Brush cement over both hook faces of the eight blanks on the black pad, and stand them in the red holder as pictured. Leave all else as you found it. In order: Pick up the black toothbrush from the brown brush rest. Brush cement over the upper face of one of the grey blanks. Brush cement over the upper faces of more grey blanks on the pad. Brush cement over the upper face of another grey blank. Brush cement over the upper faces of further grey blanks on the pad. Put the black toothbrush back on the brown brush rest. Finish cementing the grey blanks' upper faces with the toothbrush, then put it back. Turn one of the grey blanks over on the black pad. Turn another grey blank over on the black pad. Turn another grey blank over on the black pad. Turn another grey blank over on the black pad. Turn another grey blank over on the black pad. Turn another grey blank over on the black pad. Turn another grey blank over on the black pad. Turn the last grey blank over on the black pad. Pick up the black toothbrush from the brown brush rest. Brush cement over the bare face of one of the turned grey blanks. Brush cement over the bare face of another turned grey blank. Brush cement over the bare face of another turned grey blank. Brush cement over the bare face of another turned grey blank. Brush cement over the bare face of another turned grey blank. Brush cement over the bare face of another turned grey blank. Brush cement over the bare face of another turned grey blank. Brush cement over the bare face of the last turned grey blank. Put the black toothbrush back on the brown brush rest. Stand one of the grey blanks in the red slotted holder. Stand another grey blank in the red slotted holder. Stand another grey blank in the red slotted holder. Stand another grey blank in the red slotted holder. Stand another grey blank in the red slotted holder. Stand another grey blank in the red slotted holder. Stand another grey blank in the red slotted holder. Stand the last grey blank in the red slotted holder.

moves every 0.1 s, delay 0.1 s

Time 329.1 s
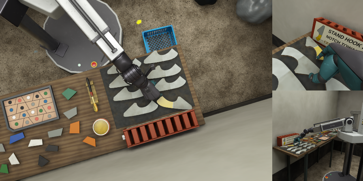C585 R526821282533593517545500411034t515508622i515581623m507533578r492530570l482531562e478769315

R520496489497515510500t500499500r500501503l500501502
R520499489496515510500t500502500r500501503l500501503
R520500489496515511500m500501502r500501503
R521500488497515511500t500503500r500501503l500501502
R521501488497515510500l500501502
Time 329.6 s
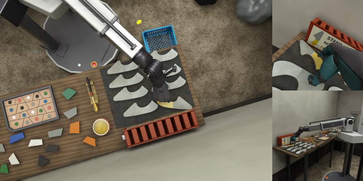C585 R536818276517598505520501402043t515505622i515588622m506536586r492531575l482532566e500764316

R525504486497514510500r500500502l500500504
R528506484497513510500
R526508484498509507500l500500501
R520508487499504503500l500500501
R511506493499501501500
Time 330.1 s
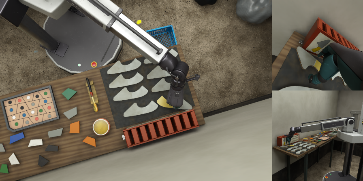C585 R550821268500600498495498400041t515507622i515588622m506536586r492532578l482532570e528767310

R504502498
R500500500500500500500
hold
R500501499
R501507499
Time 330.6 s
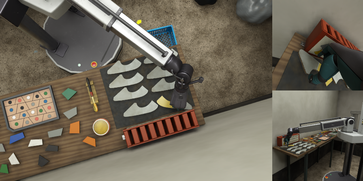C585 R552822267500600497494497400040t515507622i515588622m506536586r492532578l482532571e529768310

R501513500
R501515500
R502513501
R505508503
R507503505
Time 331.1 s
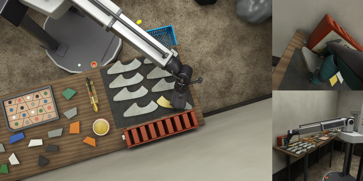C585 R553828267500600497494497400041t515507622i515589622m506536586r492532578l482532571e530773310

R508501506i500499500
R509500506i500498500
R510500506
R509500506i500499500
R508500505
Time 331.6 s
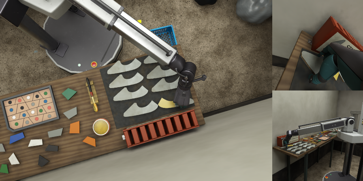C585 R557828271500600497494497400040t515507622i515588622m506536586r492532578l482532571e534774313

R507500505
R505500503
hold
hold
hold
R502500499500499501500t500502500i500492501
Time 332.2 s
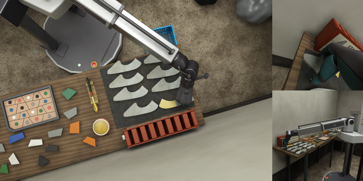C585 R560828272500600497494497400040t515507622i515588622m506536586r492532578l482532571e537774314

R504500499500497502500t500505500
R505500499501496503500t500508500
R505501499501496503500t500501500i500496500l501500500
R506501499501496503500t500503500i500492500m500499497r500499497l501500498
R506500499501496504500t500497500i499501500m500500501r499500500l501500500
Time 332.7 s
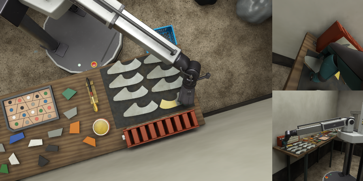C585 R562828272495600498500498400030t514513622i515579623m506536586r492532578l482532570e539774313

R506500499501496504500t501501500i500502500m500500501l500500501
R506501499500496503500i500502500r500500501
R504502499500497502500t500507499i500494500m500500499r500500499l501500500
R502503499500498502500t501511498i501489499m500498496r500499496l501499497
R501503498t502514498i501487499m500498496l502499496
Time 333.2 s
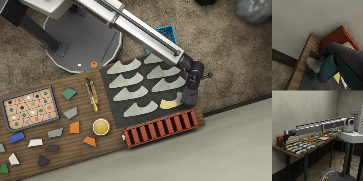C585 R564828272489599499507499400027t514514622i515575623m506536586r491531578l482532570e543774313

R501503498t501503500i499506500m500501502r500500501l500501501
Rt502501501i499511500m500501503l500501502
R500503499500500500500i499511500
Ri500503500m500501501l500501502
Rt502502500i500501500
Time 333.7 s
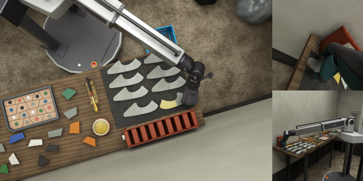C585 R565829272489599499508500400027t514516622i515581623m506536587r491531578l482532569e543774312

R500502499t502506500i500498500
Rt501505500i500499500
Rt501504500i500498500
Rr500500499
hold
Rt502499500i500499500
Ri500499500
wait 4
Rt502503500i500501500
Rt502508499i500496500m500499497r500499497l501499498
Rt502513498i501491500m500498496r500499496l501499496
Rt502514497i501490499m500498496r500499496l502499496
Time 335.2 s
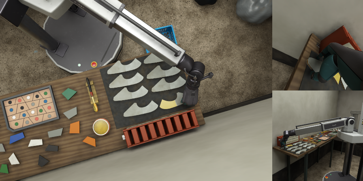C585 R565829272489599499508500400021t514519621i516574623m506536584r491531576l482532568e543774312

Rt502517497i501486498m500498496r500499496l502500496
Rt502517497m500498496r500499496l502500496
R499500499i501486498m500499496r500499496l501499496
R498494499500500499500t502515497m500499496r500499496l501499496
R496485499500500497500t501512497i501488498m500499496r500499496l500499496
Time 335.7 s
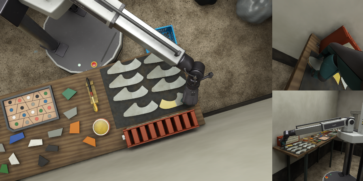C585 R564828272489599499508500400016t515523622i515573623m506533579r492529571l484531561e543773312

R491469501500500493500t501507499i501492499m500499496r500499496
R486457503501500490500t500506499i500494499m500499496r500499496l500501499
R485450504501500487500t500508499i500492499m500500497r500500497
R489449503501500485500t501510498i501490499m500500497
R495452503502499484500t501511498i501489499r500500497l501500500
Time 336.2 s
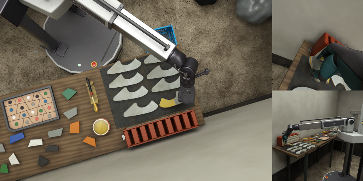C585 R559808273507600500508499400016t514522622i515573623m507532573r492528567l483531558e531758314

R500459502503498483500t501512497i502487498m500500498r500500497l500500499
R501471500504498482500t501514497i501486498m500500498r500500497
R500484500505497482500t501515496r500500497
R499492500505497482500
R498497499504496482500
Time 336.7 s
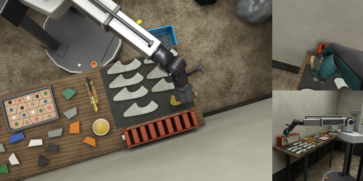C585 R560791274538592508513503401015t514523622i515573623m507532570r492528565l483531557e515745313

R498499499504496482500
R498500499505496482500
R497500499505496482500
R498500499505496482500
R498500499505496482500
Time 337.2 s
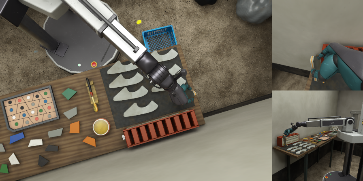C585 R560790275566573519522506403015t514523622i515573623m507532570r492528565l483531557e501751309

R498500499505496482500
R498499499505496482500
R499499499505496482500
R500500499504496482500
R500500499504496482500
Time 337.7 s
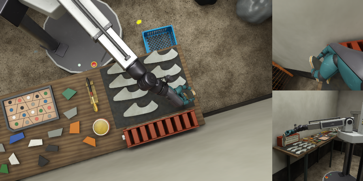C585 R559789275584546530531505405015t514523622i515573623m507532570r492528565l483531557e491762304

R500500499505496482500
R500499500505496482500
R500499499505497482500
R500500499505497483500
R500500499504497486500
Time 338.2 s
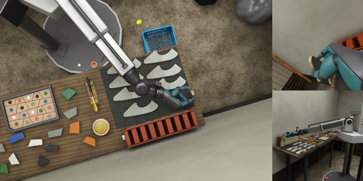C585 R560788275591511539539501408015t514523622i515573623m507532570r492528565l483531557e487778299

R500500499502498490500
R500500500501499495500
hold
hold
hold
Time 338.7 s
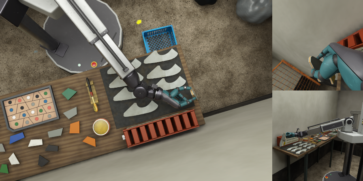C585 R559788275591502541541500409015t514523622i515573623m507532570r492528565l483531557e487783298

R499509501501499500500
R497519502501498500500
R491523499501498501500
R485522496500499502500
R481518493497499508500
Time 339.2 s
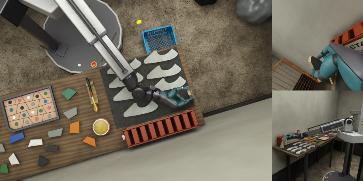C585 R556795275590502543543501410015t514523622i515573623m507532570r492528565l483531557e485788297

R481512492494499514500
R483509491492500516500
R485509492492500516500
R486510493492500516500
R487512493492500517500
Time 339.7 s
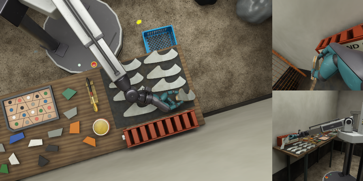C585 R547803271586530542543501410015t514523622i515573623m507532570r492528565l483531557e477784294

R489513494492500517500
R490514495492500516500
R490514495493500516500
R491515495493500517500
R493516496492500517500
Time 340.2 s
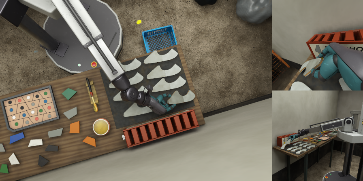C585 R539812267570562534543501410014t514524622i515573623m507532570r492528565l483531557e476777294

R494518497492500517500
R495519498492500517500
R496519498492499517500t500513497i502485498r500501498
R498519498492499517500
R499518499492500516500
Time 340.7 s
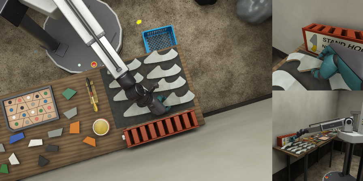C585 R536822266550583525543501410014t514524622i515572623m507532570r492529564l483531557e480776296

R499514499494500512500
R499510500496500509500
R499506500t501512497i501489498
R500502500499500502500t501508498i500494499
Rt502506498i500495499m500500502r499500500l501500502
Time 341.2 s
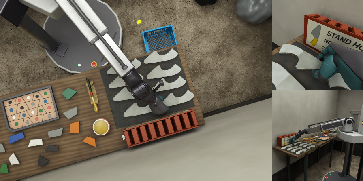C585 R535828265536592517542500409014t513523622i516572623m507532570r492529564l483531557e486777299

Rt502506499m500500503r499500501l501500503
Rt501505499i500496500l500500502
R500500499t500502500i500499500m500500499r500500499l501500500
R499500499t499500500i501500500m500500498l500500499
R498500499i501500500m500500498
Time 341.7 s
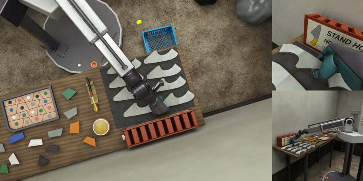C585 R535828265536592517542500409016t513522622i515574623m507532571r492529565l483531557e486777298

R498500500t500499500i500501500l500500499
R498500500t500499500
R498498499t500497500i499503500
R500489499t501494500i500505500m500501505r500500503l500500502
R503478500t502495500i500504500m500502509r500501507l500500508
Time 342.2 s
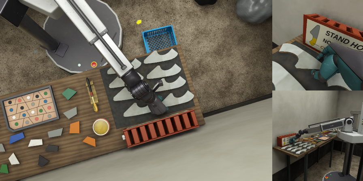C585 R534827265536592517542500409019t513520622i515576623m507532571r492529564l482531556e485776298

R504474500m500502509r500501505l500500510
R504476500m500503509r500500503l500500505
R503485500m500501503r499501503l500500505
Rm500501503r499501503l501501504
Rm499501503r499501503
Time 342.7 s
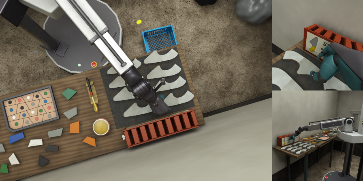C585 R535817265535592517542500409026t514516622i515579623m507535582r492530573l482531567e486767299

Rr500501503l501501502
R500500500m500501503r500501503l500501502 B499500500
Rl500501502 B490500500
Rt501500500l500501502 B475501500
B463502499
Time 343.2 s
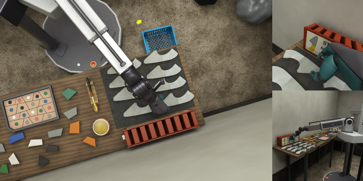C585 R533817266535592517542501409027t514516622i515579623m506536586r491532577l482532570e485767300

B458502499
B461501500
B474501500
B490500500
hold
